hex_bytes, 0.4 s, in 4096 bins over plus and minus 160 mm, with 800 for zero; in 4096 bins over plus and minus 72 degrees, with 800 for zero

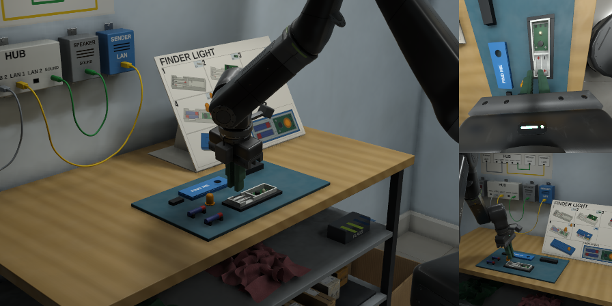R 13 545 1313, 1 97 25, 73 17 -66, 10. Camera 602, 0 34 94, 100 0 0

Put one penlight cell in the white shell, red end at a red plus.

40578978F9036FA822E88
